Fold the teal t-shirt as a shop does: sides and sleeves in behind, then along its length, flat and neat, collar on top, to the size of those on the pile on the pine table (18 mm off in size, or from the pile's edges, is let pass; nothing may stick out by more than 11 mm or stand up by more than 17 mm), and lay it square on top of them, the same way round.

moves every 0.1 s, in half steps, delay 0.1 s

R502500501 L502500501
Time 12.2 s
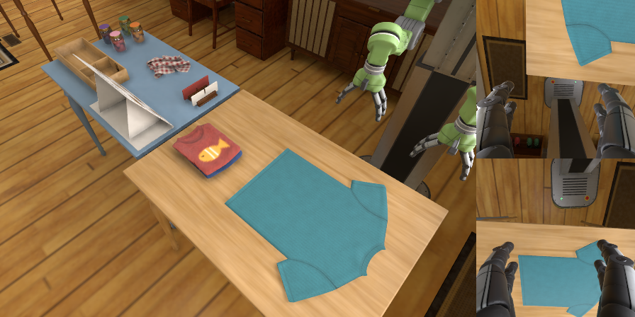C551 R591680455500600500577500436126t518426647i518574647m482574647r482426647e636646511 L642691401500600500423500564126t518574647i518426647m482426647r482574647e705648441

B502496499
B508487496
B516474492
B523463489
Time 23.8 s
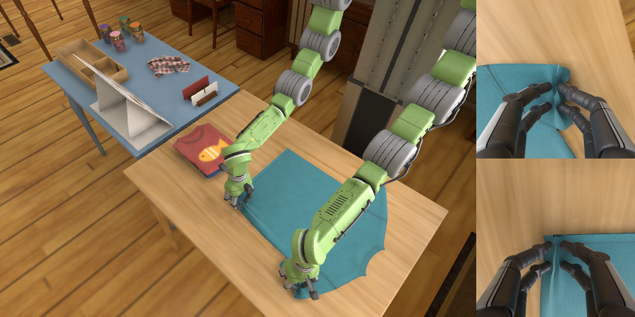C551 R485737397500600500570500571007t518490647i518513647m482513647r482486647e532660457 L528737326499600500403499476006t518509647i518487647m482487647r482512647e582649376

R506500506t500505500i500495500m500495500r500505500 L510502504t500494500i500505500m500506500r500495500
Rt500506500i500495500m500495500r500505500 L508502503t500494500i500506500m500506500r500495500
Rt500506499i500495500m500495500r500506500 Lt500498499i500506499m500506499r500494499
R502502501i500494499m500495500r500506499 Li500508499m500508499r500493499
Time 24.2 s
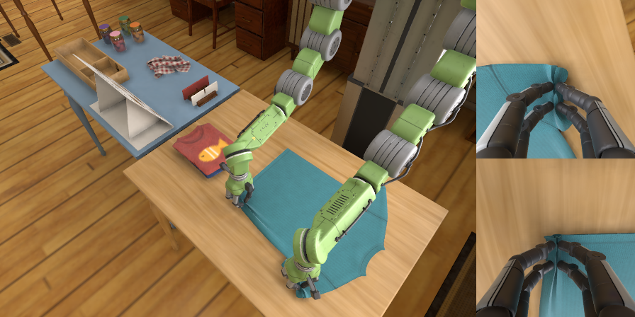C551 R485736398500600500570501571002t518493648i518511648m482509647r482490648e533660458 L528736326499600500403499476002t518507648i518490648m482491648r482509648e583650377

Rt500502499i500492499m500494500r500507499 Li500503499m500508499r500493499
Ri500497499m500493499r500508499 Lt500491496i500510495m500510495r500490495
Rm500495499r500504499 Lt500481490i500525486m500525485r500475485
Rt500515493i500482491m500482490r500519490 Lt500472484i500537476m500537474r500463475
Rt500524487i500468481m500468480r500532480 Lt500470481i500540472m500540471r500460471
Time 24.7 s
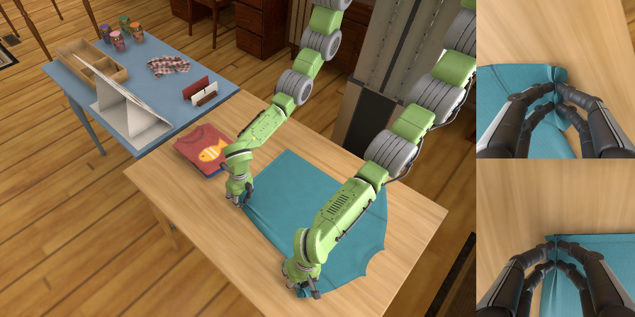C551 R485736398500600500570501571001t518493648i518510648m482508648r482491649e533660458 L529736326499600500403499476000t518507647i518491647m482492647r482508647e583650377

Rt500531480i500459471m500459470r500541469
R503500502r500541470 L505498503
R503496502m500460471 L508486505500496500500
R504490505 L509474508500494500500
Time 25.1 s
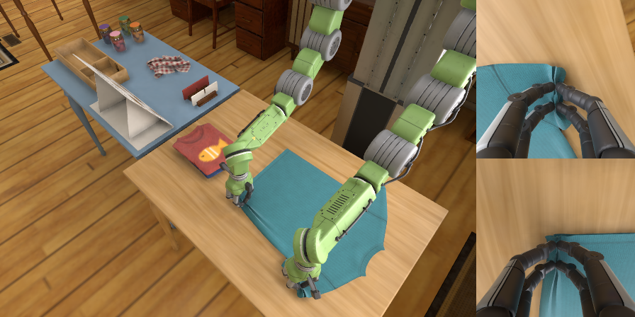C551 R485736398500600500570500571000t518494647i518509647m482507647r482492648e533660458 L529736326500600500403500476000t518506647i518492647m482492647r482508647e583650377

R504488505 L511466509500492500500
R504486505 L513462513500492500500
R506486506 L515462517500490500500
R507486507 L517464518500488500500
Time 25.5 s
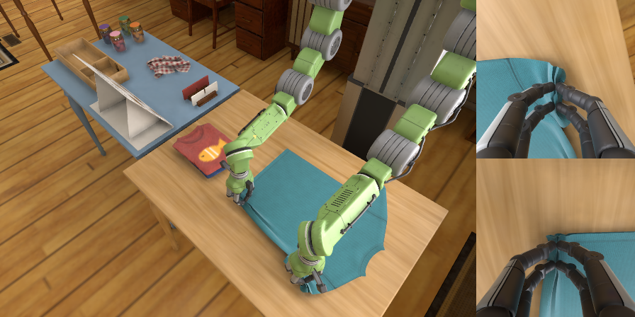C551 R486734398500600500570500571000t518494647i518509647m482507647r482492648e534660459 L531729328499600500405499470000t518506647i518492647m482492647r482508647e587653380

R507488507 L520464520501486498500
R507488507 L522464521501484498500
R506488509 L523466524501482498500
R508488510 L524468525501482498500
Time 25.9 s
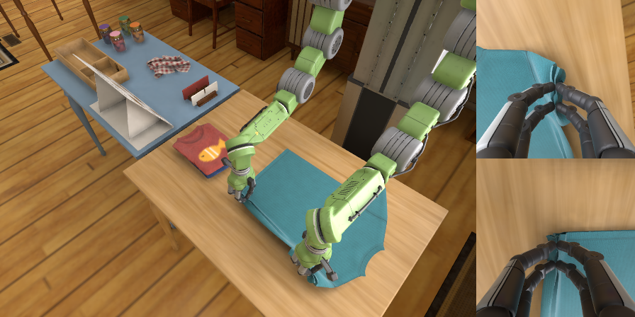C551 R487731400500600500570500571000t518494647i518509647m482507647r482492648e535660461 L536720333499600499409499458000t518506647i518492647m482492647r482508647e593656386

R509488508 L525468528501480498500
R511490509 L527470529500480500500
R510490511 L528472530500480500500
R510492511 L529476528503480499500
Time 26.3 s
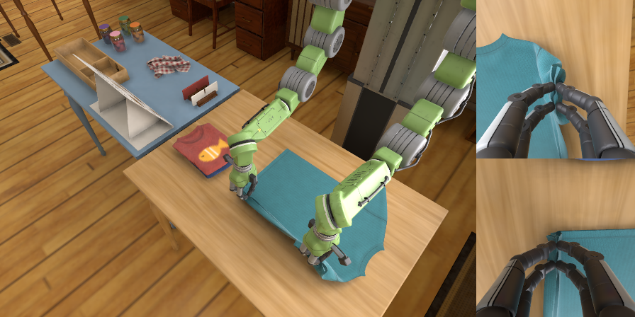C551 R489729402500600500570500571000t518494647i518509647m482507647r482492648e537660463 L541714339499600499416499445000t518506647i518492647m482492647r482508647e598659392

R510492511 L528478527503480499500
R510494511 L528480527501480498500
R509494508 L527484529501482498500
R509494508 L525488528501484498500
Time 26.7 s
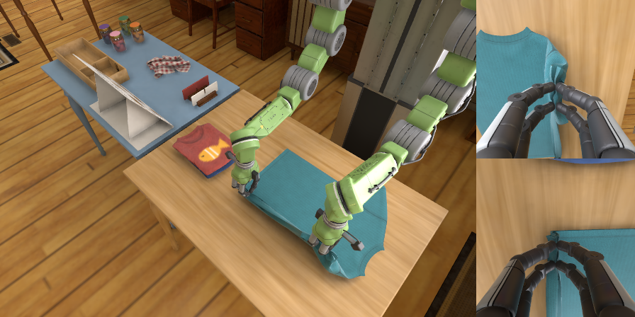C551 R491728404500600500570500571000t518494647i518509647m482507647r482492648e538660464 L546710344499600500424499435000t518506647i518492647m482492647r482508647e602660395

R509496508 L523492524501486498500r500461472
R506498506 L516494515
L507496507500496500500
R502498501
